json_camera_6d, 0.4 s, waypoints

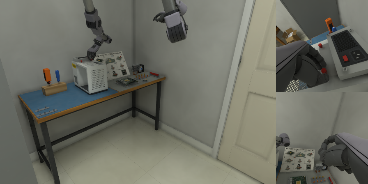R 142 -507 1281, -52 60 60, -17 -77 62, 0, tips 33 78 95, 26 110 121, 5 40 64, -11 38 58, -27 36 55. L -434 -310 1591, -13 85 50, 60 -34 73, 19, tips 15 -30 125, 22 -64 125, 5 -64 125, -11 -40 66, -27 -38 59. Base. Camera 1353, 1 -92 -38
{"right": {"position": [0.142, -0.507, 1.281], "rotation": [-0.834, -0.221, -0.505, -0.170, -0.768, 0.618], "gripper": 0.000, "thumb": [0.033, 0.078, 0.095], "index": [0.026, 0.110, 0.121], "middle": [0.005, 0.040, 0.064], "ring": [-0.011, 0.038, 0.058], "little": [-0.027, 0.036, 0.055]}, "left": {"position": [-0.434, -0.310, 1.591], "rotation": [-0.789, -0.396, 0.470, 0.600, -0.336, 0.726], "gripper": 0.019, "thumb": [0.015, -0.030, 0.125], "index": [0.022, -0.064, 0.125], "middle": [0.005, -0.064, 0.125], "ring": [-0.011, -0.040, 0.066], "little": [-0.027, -0.038, 0.059]}, "base": [0.000, 0.000, 0.000]}

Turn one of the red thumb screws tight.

{"right": {"position": [0.142, -0.507, 1.281], "rotation": [-0.834, -0.222, -0.505, -0.171, -0.767, 0.619], "gripper": 0.000, "thumb": [0.033, 0.078, 0.095], "index": [0.026, 0.110, 0.121], "middle": [0.005, 0.040, 0.064], "ring": [-0.011, 0.038, 0.058], "little": [-0.027, 0.035, 0.055]}, "left": {"position": [-0.433, -0.310, 1.591], "rotation": [-0.789, -0.391, 0.474, 0.602, -0.334, 0.726], "gripper": 0.012, "thumb": [0.015, -0.036, 0.125], "index": [0.022, -0.061, 0.125], "middle": [0.005, -0.060, 0.125], "ring": [-0.011, -0.040, 0.066], "little": [-0.027, -0.038, 0.059]}, "base": [0.000, 0.000, 0.000]}
